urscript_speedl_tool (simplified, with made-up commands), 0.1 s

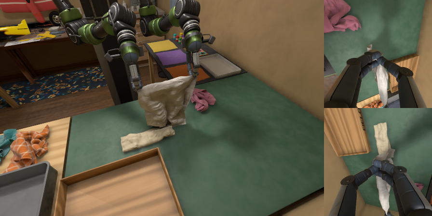R -105 320 450, 10 96 -28, -22 29 93, 0, tips 0 -7 141, 12 -2 145, -12 -4 143. L 118 319 525, 10 95 -28, 9 -29 -95, 0, tips 0 7 144, 12 -2 146, -12 -3 146. Base. Camera 600, -3 70 72, 100 4 0

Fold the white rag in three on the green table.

right: speedl(in_tool([0.003, 0.046, 0.061, -0.05, 0.01, 0.00]), a=5)
right: rq_move(255)
right: set_thumb([0.000, 0.000, 0.000])
right: set_index([0.000, 0.000, 0.000])
right: set_middle([0.000, 0.000, 0.000])
left: speedl(in_tool([-0.011, -0.047, 0.063, 0.05, -0.01, -0.02]), a=5)
left: rq_move(255)
left: set_thumb([0.000, 0.000, 0.000])
left: set_index([0.000, 0.000, 0.000])
left: set_middle([0.000, 0.000, 0.000])
set_base([0.000, 0.000, 0.00])
